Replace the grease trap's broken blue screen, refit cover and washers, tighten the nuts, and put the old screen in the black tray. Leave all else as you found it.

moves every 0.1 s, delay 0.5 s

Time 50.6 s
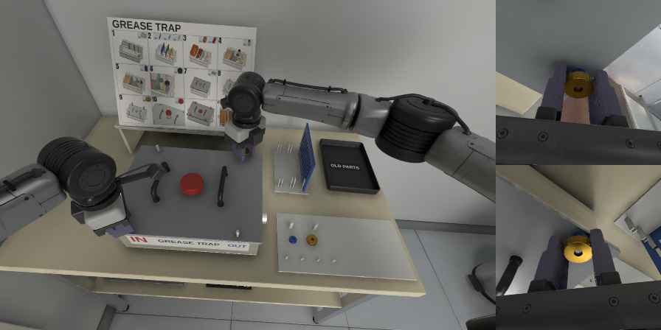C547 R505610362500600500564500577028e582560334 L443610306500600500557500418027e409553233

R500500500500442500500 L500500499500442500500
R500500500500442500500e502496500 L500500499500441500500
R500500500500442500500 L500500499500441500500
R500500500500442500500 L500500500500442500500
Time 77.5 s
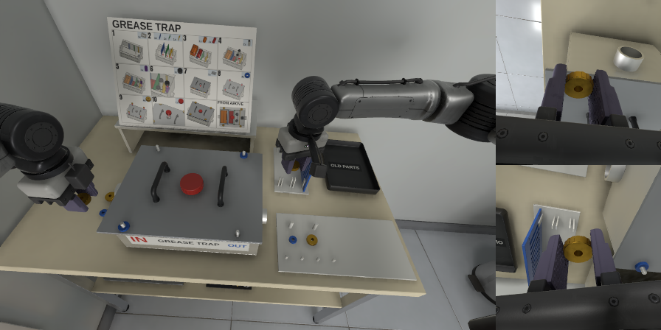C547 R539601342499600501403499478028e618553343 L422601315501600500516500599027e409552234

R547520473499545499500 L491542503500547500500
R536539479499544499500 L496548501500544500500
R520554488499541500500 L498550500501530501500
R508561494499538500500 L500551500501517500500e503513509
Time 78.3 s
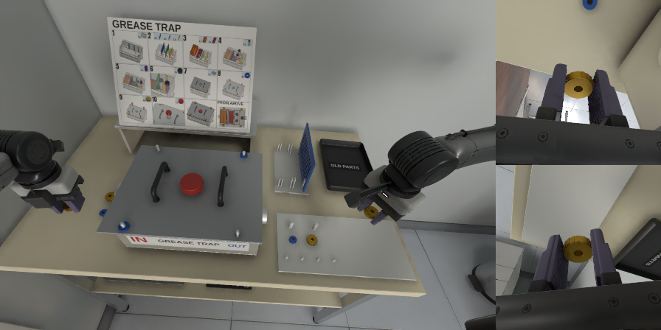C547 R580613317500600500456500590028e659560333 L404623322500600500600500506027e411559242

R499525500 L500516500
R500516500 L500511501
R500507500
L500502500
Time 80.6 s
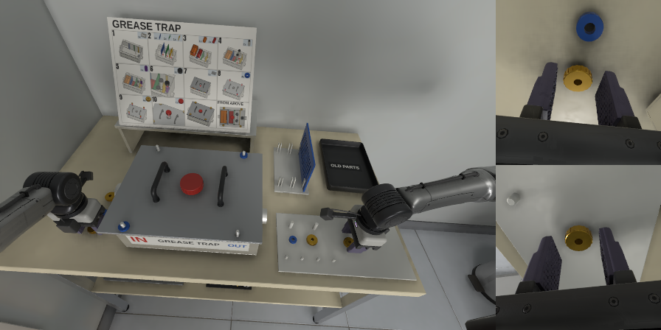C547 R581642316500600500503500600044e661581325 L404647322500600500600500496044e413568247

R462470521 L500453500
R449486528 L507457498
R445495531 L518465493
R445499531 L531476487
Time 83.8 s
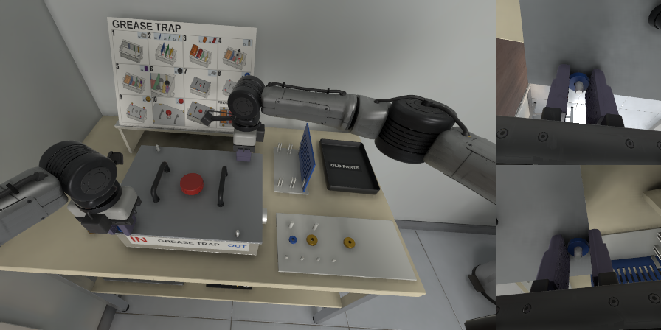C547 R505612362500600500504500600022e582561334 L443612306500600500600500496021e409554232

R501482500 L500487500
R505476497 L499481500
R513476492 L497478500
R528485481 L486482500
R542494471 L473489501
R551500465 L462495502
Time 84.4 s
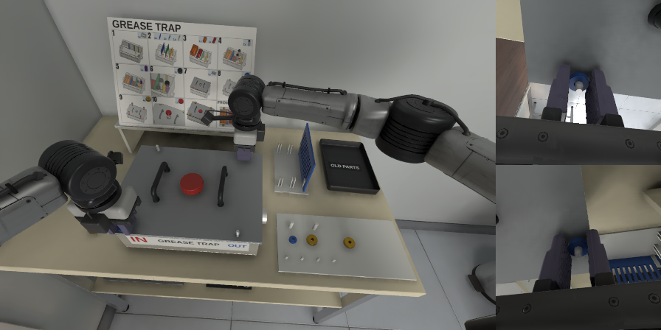C547 R506611362500600500504500600021e583560335 L443611306500600500600500496021e409554232

R553501463e555502510 L455499502
R553501463 L451500502
R553501464 L451501502
R553501463 L454509502
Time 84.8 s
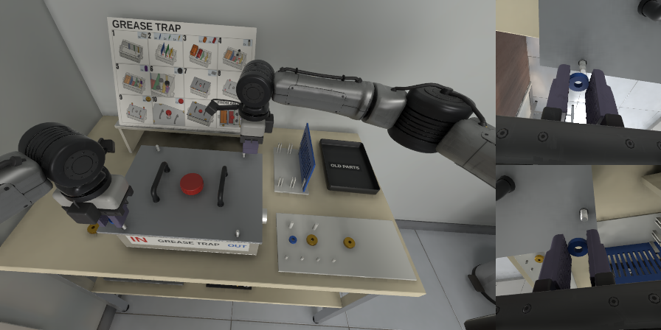C547 R511602358500600501504499600021e591557338 L440603306500600500600500496021e409552231

R552501463 L460519502
R553501463 L472532502
R551505465 L485543501
R541523472 L495549500
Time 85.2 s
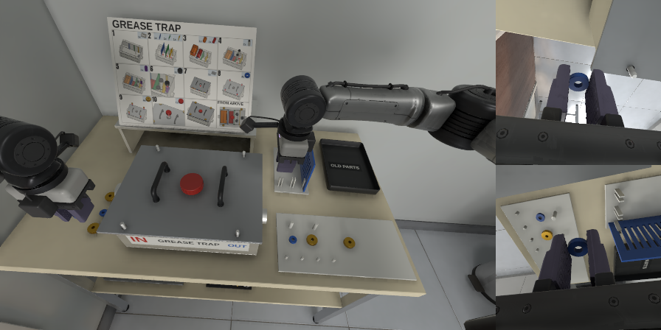C547 R533601342499600501504499600021e615558342 L422601308501600500600499496021e409551227

R529543480 L499550500e501510509
R515557488 L499549500e501510512
R505561495 L500547500
R501563499 L500544500
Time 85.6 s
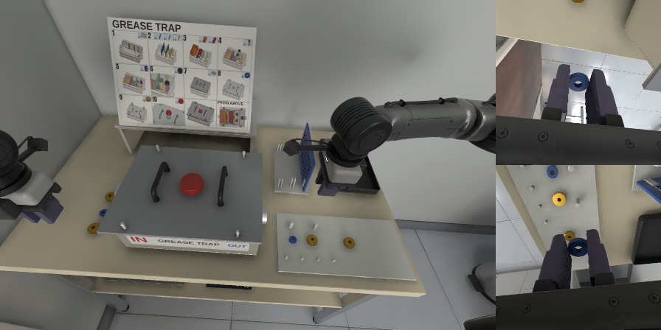C547 R555601326499600501503499600021e636560340 L405609309501600500600499497021e409552228

R500560500 L500539500
R500549500 L500529500
R500536500 L500519500
R500524500 L500513501
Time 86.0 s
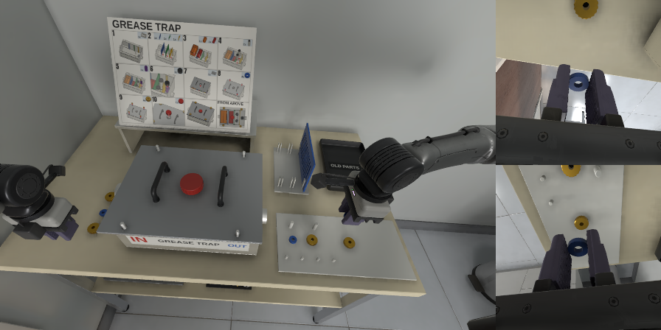C547 R568617317500600500504500600021e648569335 L404630309500600500600500496021e410556232

R500515500e499505498 L500509500
R500507500e499500501 L500505500
hold
hold
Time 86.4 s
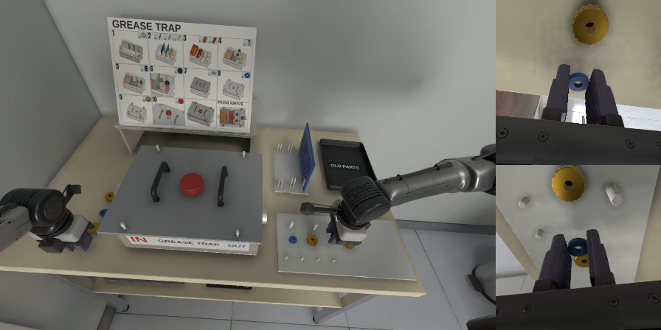C547 R568642317500600500503500600021e648583331 L404646309500600500600500496021e411562237

hold
R500500500
hold
hold
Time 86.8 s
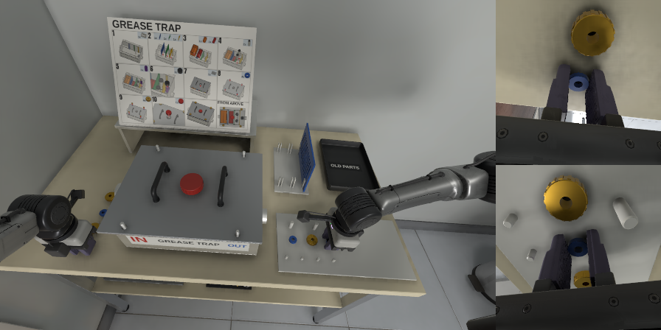C547 R568649317500600500503500600021e647586329 L404651309500600500600500496021e411564238

hold
R500500500500500500515 L501501500500500500515
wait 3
L500500500
hold
L499499500
R500498500 L500491500
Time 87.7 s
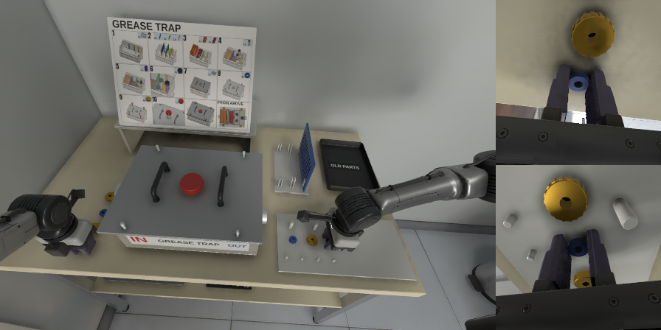C547 R568649317500600500503500600026e647586330 L404651309500600500600500496025e411565238

R500495500 L500481500500500500492
R500489501 L499464500
R500483501500501500500 L499449500
R500476500500503500500 L500440500
R500472500500506500486 L500438500500501500500
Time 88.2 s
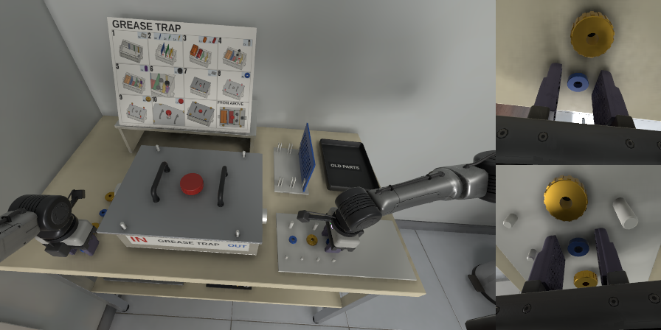C547 R568649317500600500503500600036e647586330 L404650309500600500600500496036e411565238

R500469500500512500500 L501438501500502500500
R500467500499517500500 L504438502500503500500
R500467500499520500500 L515445505500503500500
R500466500500522500500 L530455510500504499500
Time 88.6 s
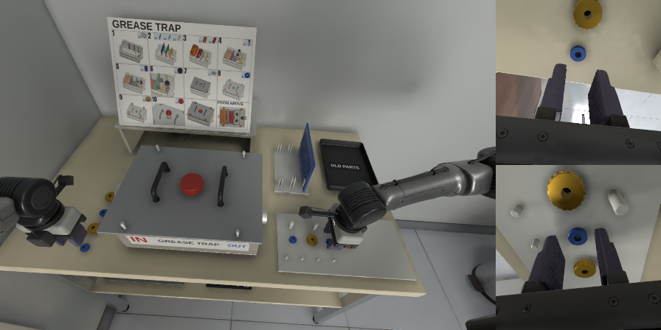C547 R568643317500600500505500600036e648584330 L404633309500600500600500496028e410559234

R501467500500524500500e498486505 L545472515499504499500
R501467501500525500500 L555489519499504500500
R502467502500526500500 L560497521500504500500e501506529
R503467504500527499500 L560499520500505500500
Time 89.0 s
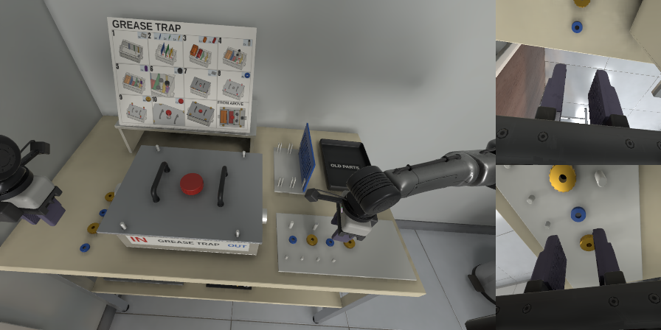C547 R568630317500600500524500597028e649579332 L405606309499600501600501493028e409552228

R505469507499528500500 L560498520500505500500
R508470510499529500500 L560498520500505499500
R514476515500529500500 L560498520500505499500
R517482520500528500500 L560498520500505499500
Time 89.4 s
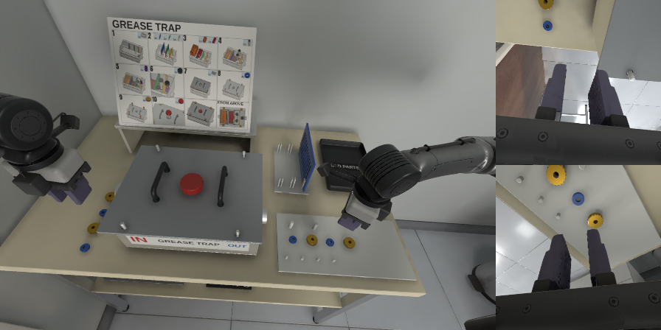C547 R569615317499600500557500582022e649574334 L425596316500600500599500487028e409552234

R519488524500528500500 L560498520500505500500
R520490525500528500500 L560498520500505500500e521507550
R521491525500526500500 L559498520500504500500e525503551
R521491524500525500500 L559498520500504499500
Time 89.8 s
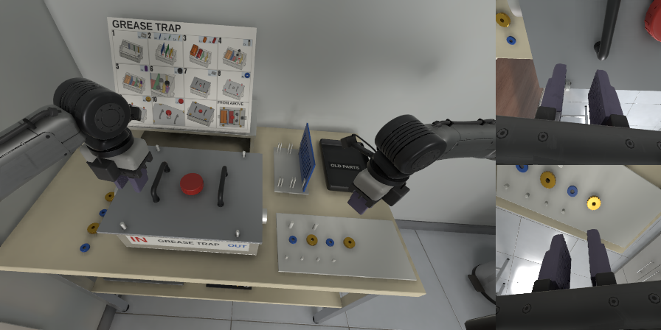C547 R571602320500600500586500552022e651568335 L451595323500600500598500480028e412556249

R520492524500523500500 L559498519500505499500
R519491523500521500500 L560498519500505500500
R518492521500518499500 L560498520500504500500e541500546
R516493518500514499500 L559498520500503500500e540489542
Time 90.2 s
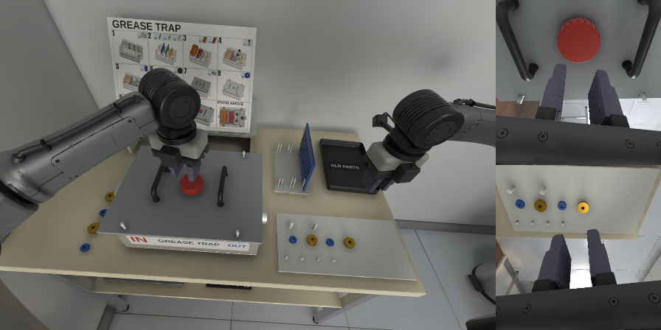C547 R580596330499600500599501512022e660564332 L477594331500600500596500473028e420561270

R512495515500511500500 L556497519500503500500e541486538
R509496512500508500500 L553498517500503499500
R507497508501505500500 L541498513500502499500
R504498505501503500500 L527499509
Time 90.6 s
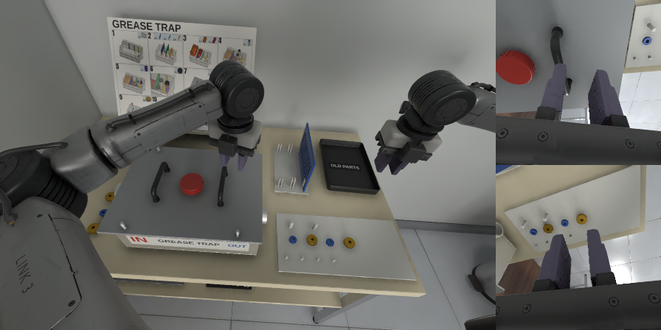C547 R589593340499600500598501479022e668561328 L503593339500600500594500467028e435562291

R501499502 L512499504501501500500
L503500501
hold
hold
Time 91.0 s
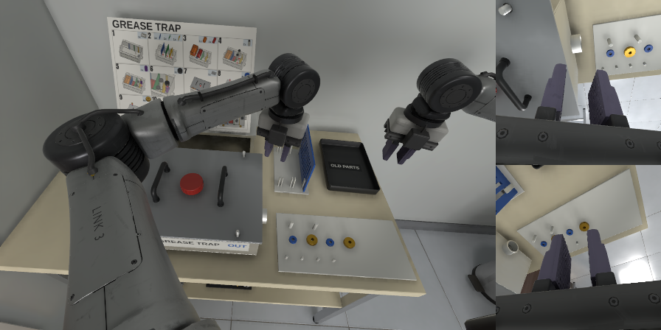C547 R594590346500600500593500464022e671559326 L527592346500600499593500463028e453559308

hold
B499500507
B498501521
B497501539
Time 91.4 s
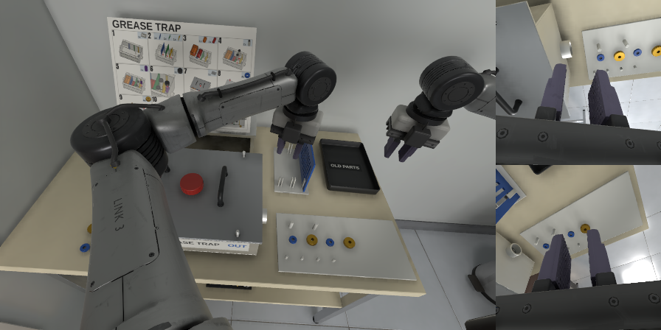C547 R595590347500600500593500463022e672559325 L532592348500600500592500462028e460559312

B495501553
B494501563
B494502567
B494503565
B495502558
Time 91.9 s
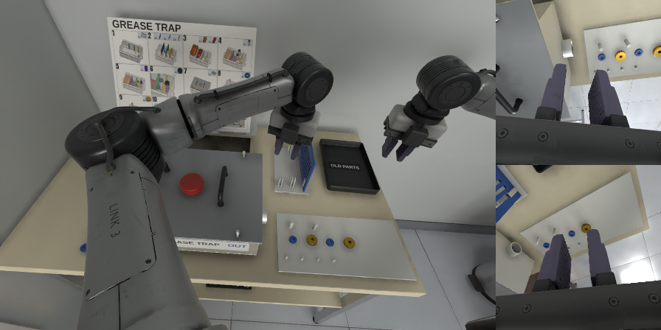C547 R592590347500600500594500465022e670559328 L529592347500600500593500464028e457559308

B496502545
R502500501500501500500 B498502529
B499500513
hold
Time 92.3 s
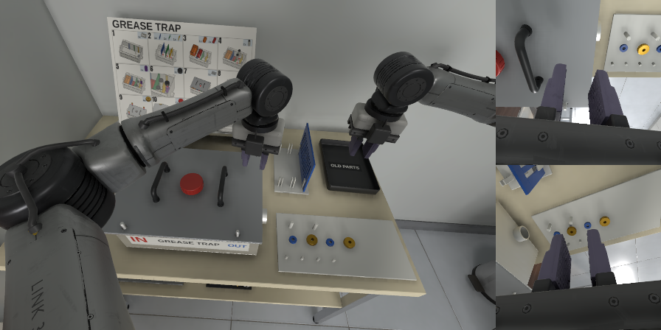C547 R571590348500600500598500482022e651559343 L508592337500600500598500481028e445559286

hold
hold
hold
hold
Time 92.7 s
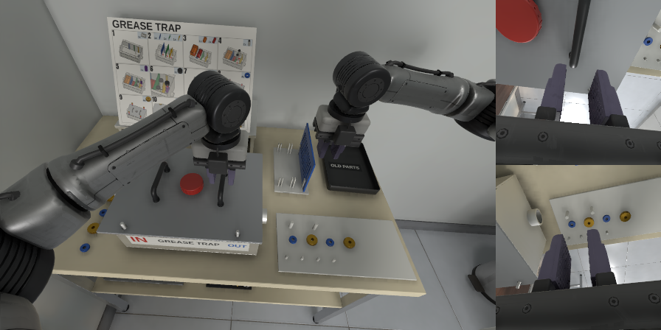C547 R553590346500600500600500496022e633559352 L493592326500600500600500495028e437559267

R501500500
hold
hold
hold
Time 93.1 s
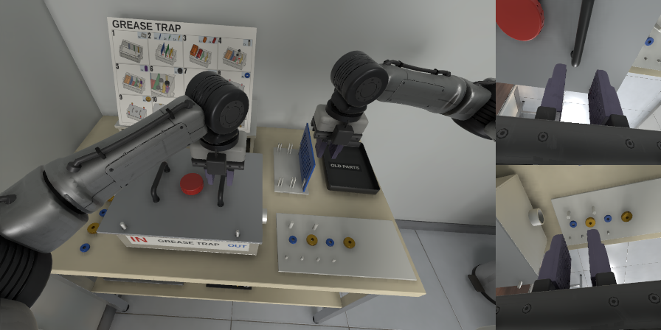C547 R553590346500600500600500496022e633559352 L493592326500600500600500496028e438559267

L500508500
L500516500
L500522499
L500523499
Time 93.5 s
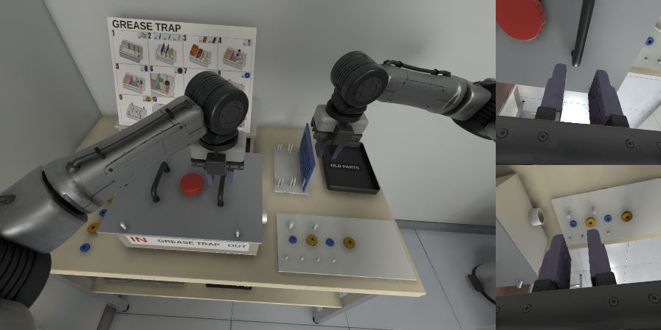C547 R553590346500600500600500496022e633559352 L493592326500600500600500496028e437559267

L500525500
L500523501
L500520500
L500515500
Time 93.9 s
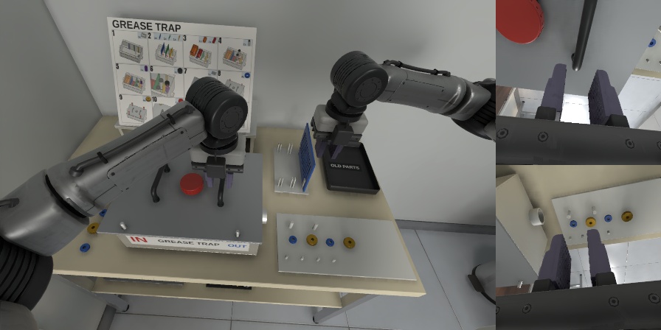C547 R553590346500600500600500496022e633559352 L493596326500600500600500496028e438561266

L500509500
hold
hold
hold
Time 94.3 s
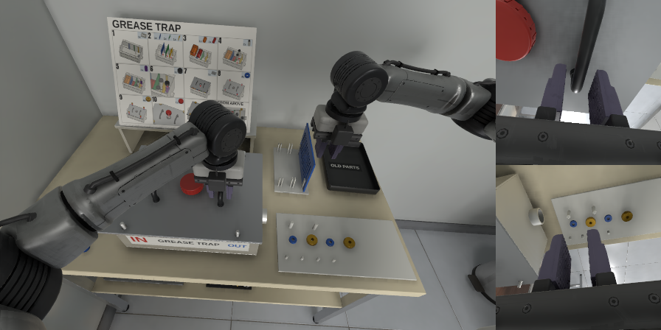C547 R553590346500600500600500496022e633559352 L493606326500600500600500496028e438566265

L499499500
L498499500500500500472
hold
hold
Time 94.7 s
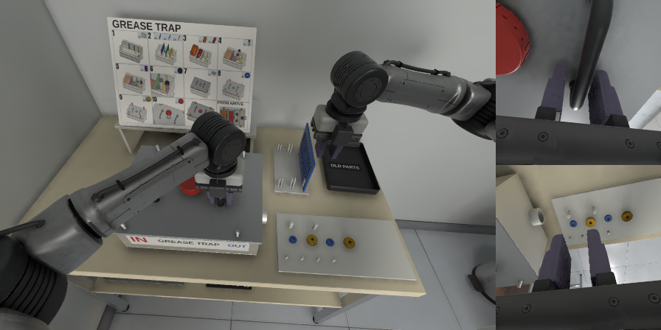C547 R553590346500600500600500496022e633559352 L493610326500600500600500496028e438569265

hold
hold
hold
hold
L500495500500500501500
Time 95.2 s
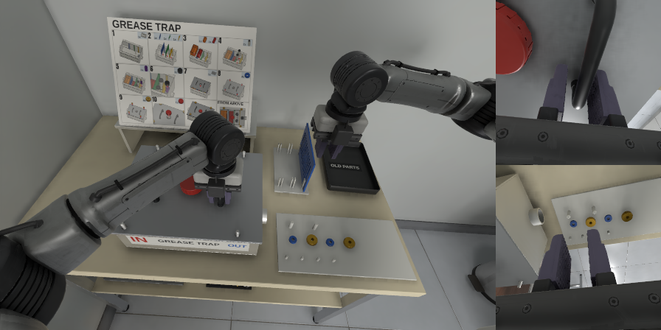C547 R553590346500600500600500496022e633559352 L492610326500600500600500496021e438568265

L500490500
L499483501
R498500500 L498479501501500502500
R490501499 L493474501501500503500
R479502497 L484473501
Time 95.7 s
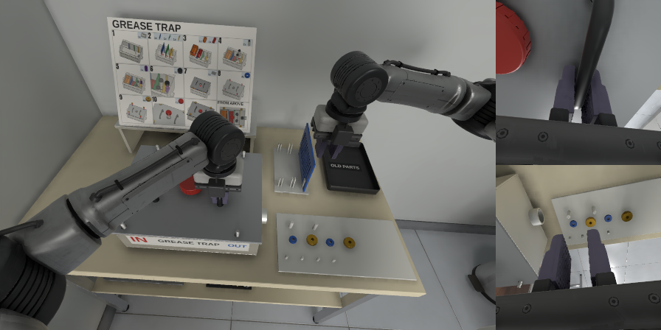C547 R553590346500600500600500496022e633559352 L492610326500600500600500496012e438568265

R462503494 L466481502
R448504491 L450492501e482490479
R440505489 L442498501e481493475
R439505489 L442498501e483493476
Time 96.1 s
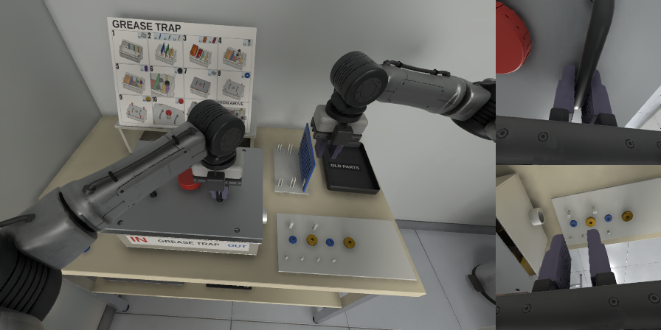C547 R552590346500600500600500496022e633559352 L492603325500600500600500496012e438566265

R440505490 L444498501e486494479
R440505490 L443498502501499502500e488495480
R439505490 L442498502e491495485
R439506490 L442498501e492494486
